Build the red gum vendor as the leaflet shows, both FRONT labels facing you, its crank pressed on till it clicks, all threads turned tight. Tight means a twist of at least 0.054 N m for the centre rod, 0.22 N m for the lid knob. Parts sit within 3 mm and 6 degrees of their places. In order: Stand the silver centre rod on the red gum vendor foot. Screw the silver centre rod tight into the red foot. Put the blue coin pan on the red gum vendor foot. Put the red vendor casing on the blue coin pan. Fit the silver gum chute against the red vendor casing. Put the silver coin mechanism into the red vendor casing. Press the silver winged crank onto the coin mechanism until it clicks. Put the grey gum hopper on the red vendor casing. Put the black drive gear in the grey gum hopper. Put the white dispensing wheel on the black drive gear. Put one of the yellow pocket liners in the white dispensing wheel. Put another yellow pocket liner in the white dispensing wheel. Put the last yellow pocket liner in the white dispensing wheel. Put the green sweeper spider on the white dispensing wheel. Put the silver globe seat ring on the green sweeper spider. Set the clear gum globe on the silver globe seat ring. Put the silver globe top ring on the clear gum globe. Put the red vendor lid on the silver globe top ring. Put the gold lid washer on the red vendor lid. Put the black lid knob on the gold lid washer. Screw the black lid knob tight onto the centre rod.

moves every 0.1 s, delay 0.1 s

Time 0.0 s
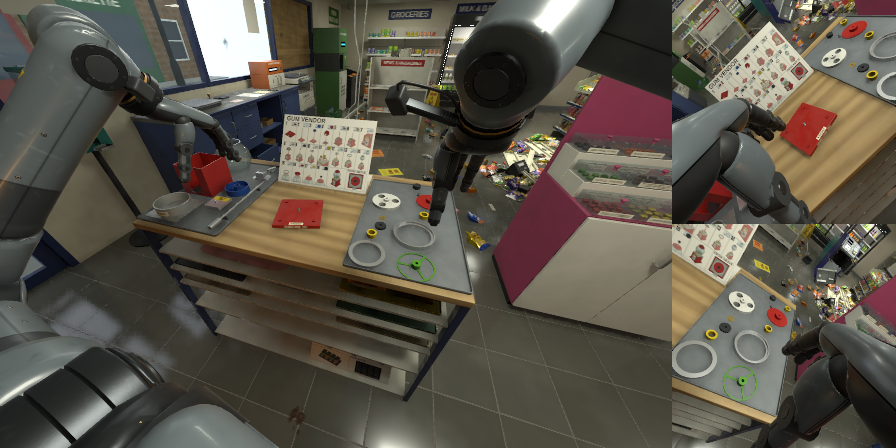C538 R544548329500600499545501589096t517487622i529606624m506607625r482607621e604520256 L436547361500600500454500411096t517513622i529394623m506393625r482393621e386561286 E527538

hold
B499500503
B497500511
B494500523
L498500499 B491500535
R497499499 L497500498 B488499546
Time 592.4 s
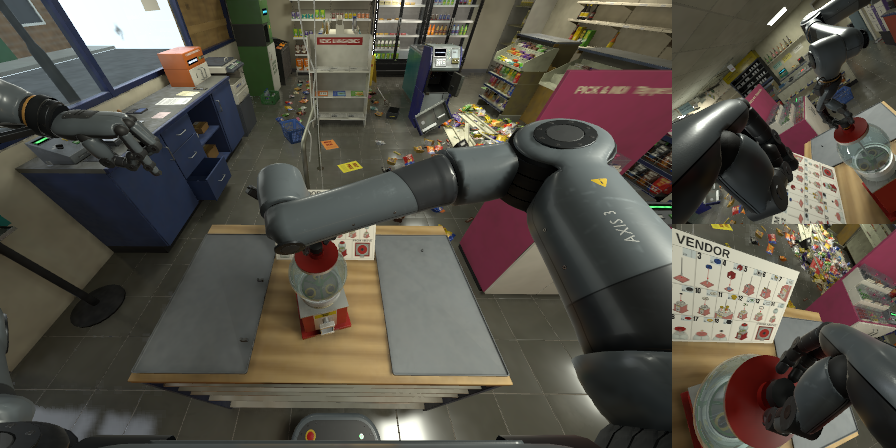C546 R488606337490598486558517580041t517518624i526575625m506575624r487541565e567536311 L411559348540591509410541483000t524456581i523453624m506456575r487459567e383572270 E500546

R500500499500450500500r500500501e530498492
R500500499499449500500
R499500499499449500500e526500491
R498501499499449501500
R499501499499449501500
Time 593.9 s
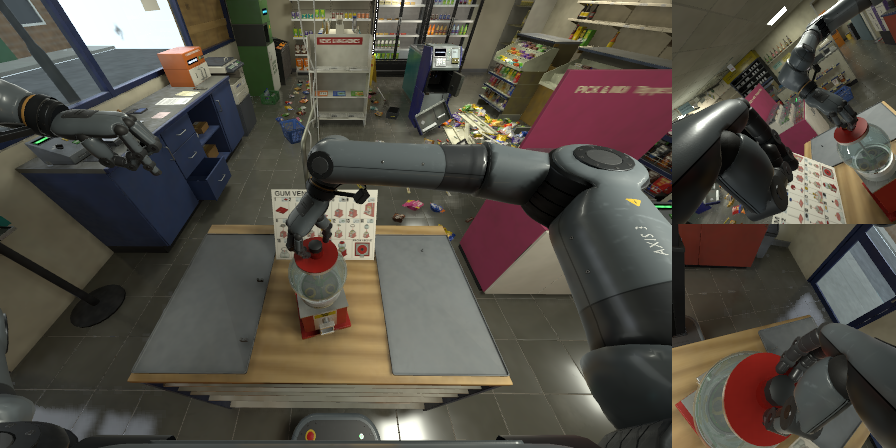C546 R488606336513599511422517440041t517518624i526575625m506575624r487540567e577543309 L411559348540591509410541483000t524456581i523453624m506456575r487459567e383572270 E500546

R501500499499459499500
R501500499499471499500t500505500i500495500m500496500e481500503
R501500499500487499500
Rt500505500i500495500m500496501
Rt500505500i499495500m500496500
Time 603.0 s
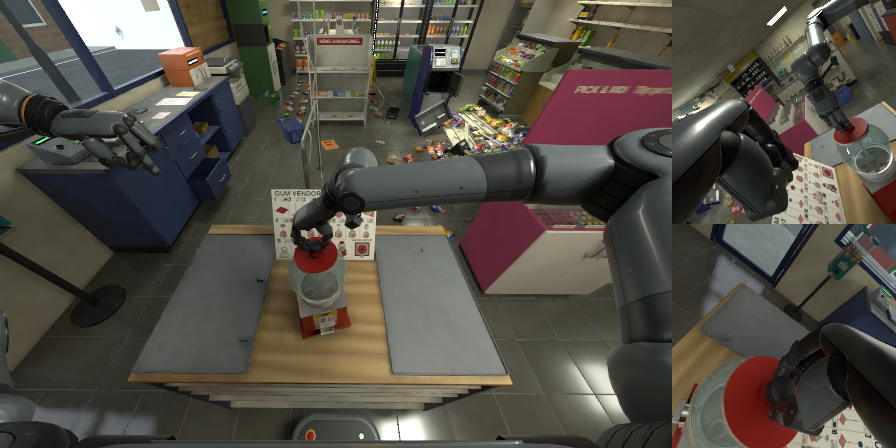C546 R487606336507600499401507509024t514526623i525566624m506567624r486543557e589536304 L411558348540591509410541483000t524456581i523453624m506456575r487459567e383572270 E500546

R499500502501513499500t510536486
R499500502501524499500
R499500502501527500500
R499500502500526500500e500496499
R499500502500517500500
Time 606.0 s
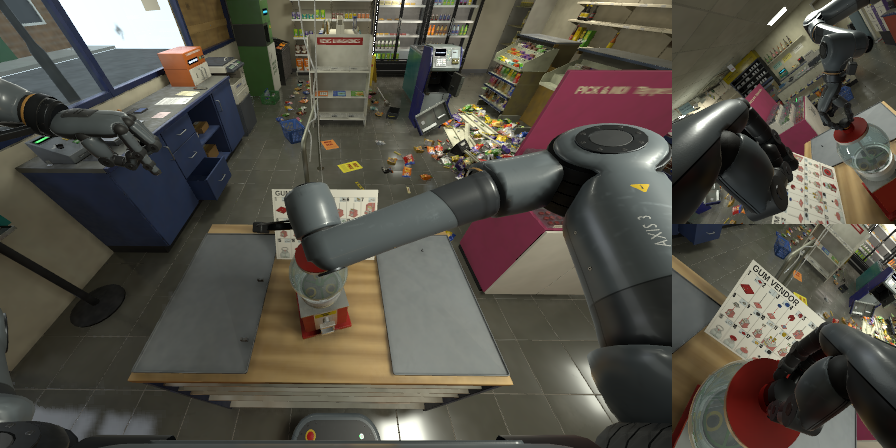C546 R487606336499600494502506600024t514526623i525563624m506568624r486543557e578537309 L411558348540591509410541483000t524456581i523453624m506456575r487459567e384572270 E500546

R503499502499503499500t513537484i499487495m500482493
hold
Rt511528491i499490497m500486495
Rt504510498i500497499m500495499
Rt500499500i500501500m500501500
Rt500499500i500502500m500501500
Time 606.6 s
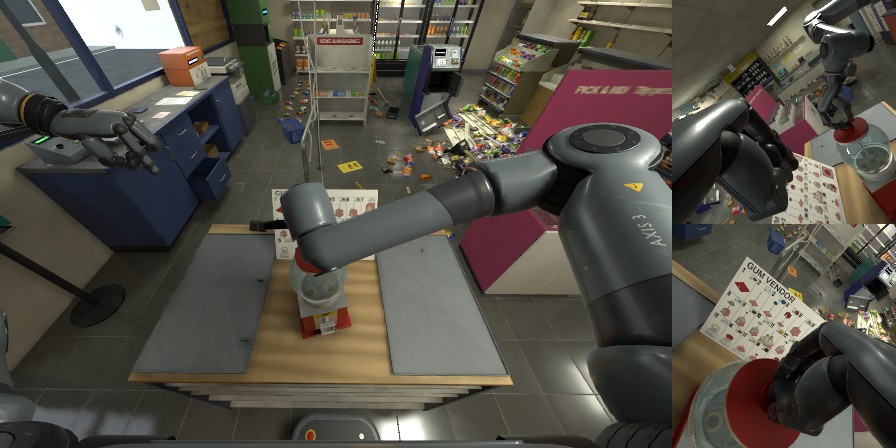C546 R487606336499600494505506600025t513524624i525564624m506569624r486543557e576537309 L411558348540591509410541483000t524456581i523453624m506456575r487459567e383572270 E500546

Rt501499500i500503500m500502500
Rt501500499i500502500m500503500
Rt501496499i501506500m500506500r500499501
Rt502491499i501511500m500510500r500499505
Rm500507500r500497507
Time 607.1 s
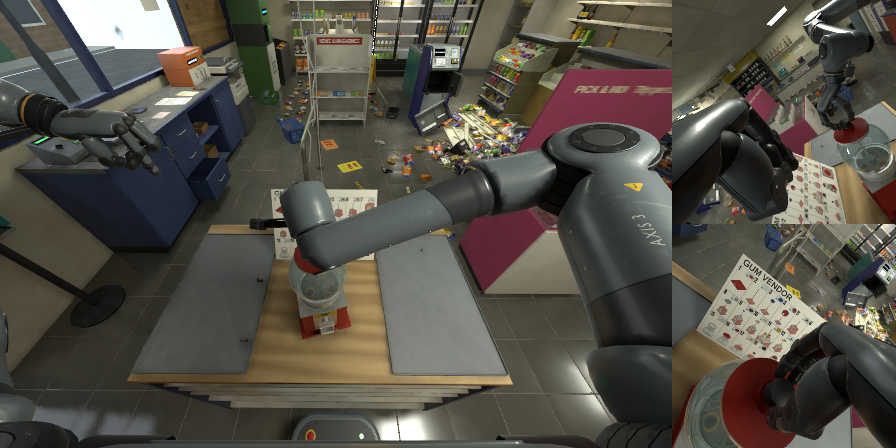C546 R487606337500600493506507600036t514519623i526569624m506574624r486543557e576537309 L411558348540591509410541483000t524456581i523453624m506456575r487459567e383572270 E500546

Rt502496500m500503500r500498507
Rt501501500m500499500r500499505
R500497500t501502501r500500503
R501494499
R502489499r500500501
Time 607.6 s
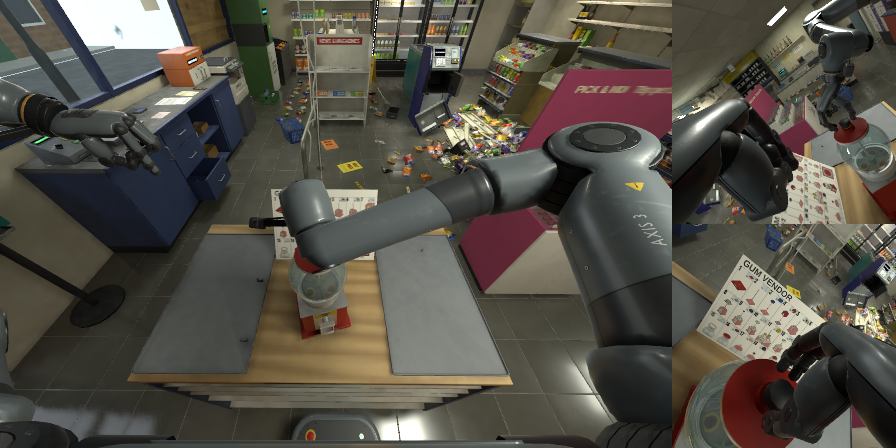C546 R487605337500600493506507600047t517515623i526577624m506578624r487540566e576537309 L411558348540591509410541483000t524456581i523453624m506456575r487459567e383572270 E500546

R505486499
R513483498
R521482496
R531485494e529488485
R539488492
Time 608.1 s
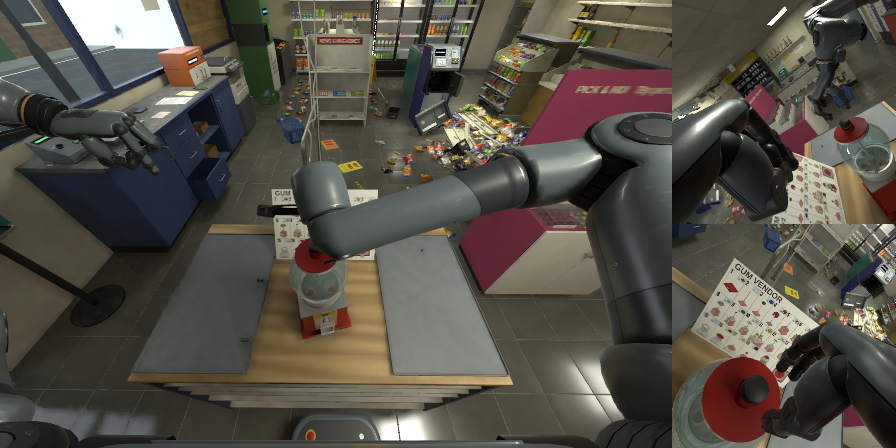C546 R494597335500600493506507600046t517515624i526577624m506578624r487540567e582533306 L411558348540591509410541483000t524456581i523453624m506456575r487459567e383572270 E500546

R544490491
R543491492
R530495494
R514498497
R507498499
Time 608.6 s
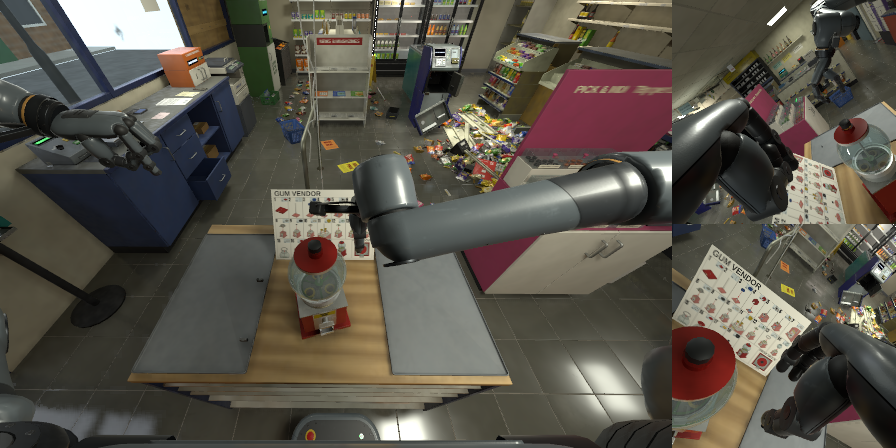C546 R514592332499600494506506600046t517515624i526577624m506578624r487540567e601530293 L411558348540591509410541483000t524456581i523453624m506456575r487459567e382572270 E500546

R506499500
R506499499e506507496
R503500497500498499500e507534503
R506499497500499500500e506564504
R511498499e505575499
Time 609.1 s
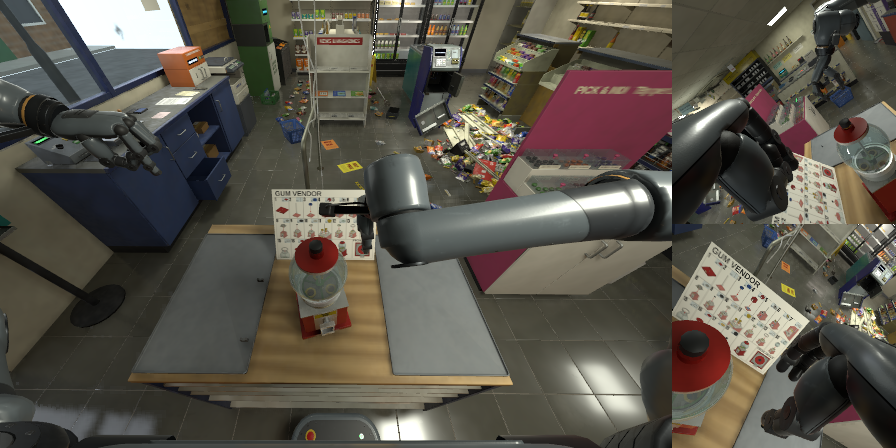C546 R517592330501600493504507600046t517515624i526577624m506578624r487540567e606536291 L411559348540591509410541483000t524456581i523453624m506456575r487459567e383572270 E500546

R513498499e501570494
R511499499499502500500e497552494
R506500499e497526496
hold
hold
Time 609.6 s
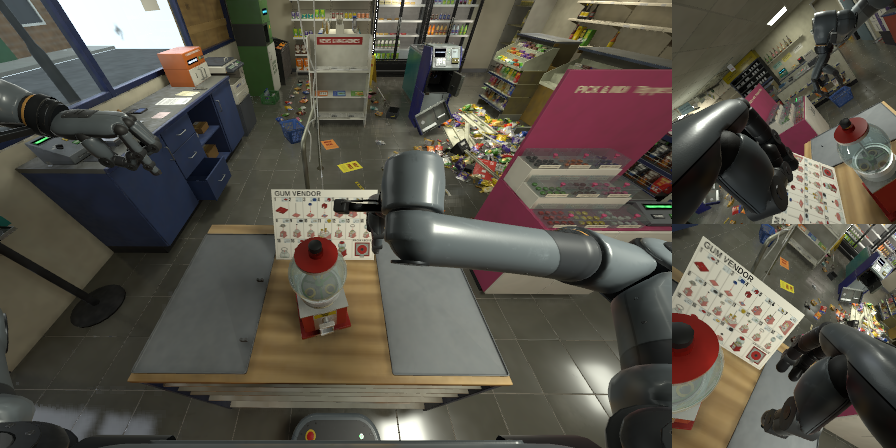C546 R522591330499600492507508599046t517515624i526577624m506578624r487540567e607566289 L411559348540591509410541483000t524456581i523453624m506456575r487459567e383572270 E500546

hold
hold
hold
hold
hold
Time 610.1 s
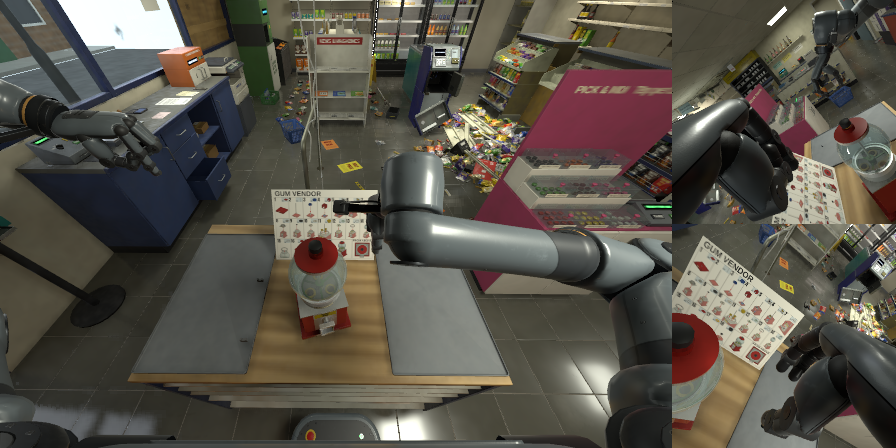C546 R522591330500600493507508599046t517515624i526577624m506578624r487540567e606566289 L411559348540591509410541483000t524456581i523453624m506456575r487459567e383572270 E500546

hold
hold
hold
hold
hold
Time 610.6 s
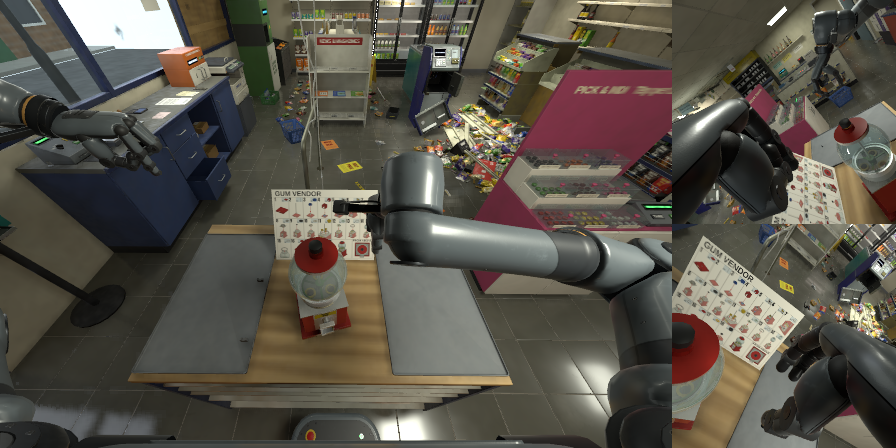C546 R522591330500600493507507599046t517515624i526577624m506578624r487540567e607566289 L411559348540591509410541483000t524456581i523453624m506456575r487459567e383572270 E500546

hold
hold
hold
hold
hold
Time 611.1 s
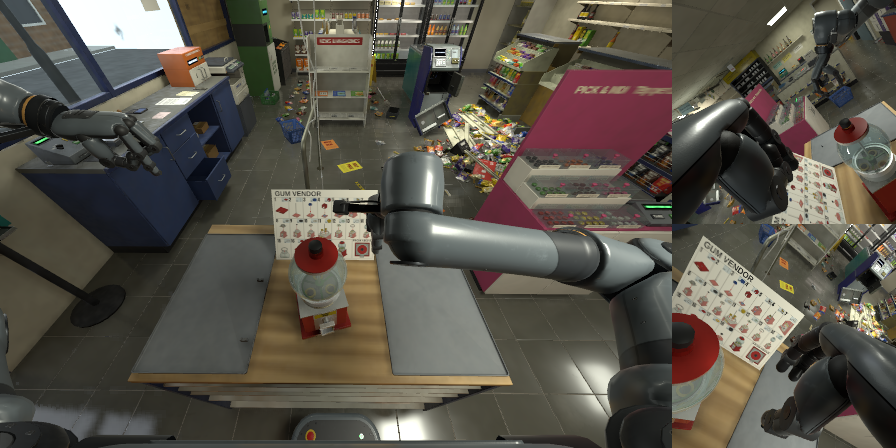C546 R522591330500600493507507599046t517515624i526577624m506578624r487540567e606566289 L411559348540591509410541483000t524456581i523453624m506456575r487459567e383572270 E500546

done
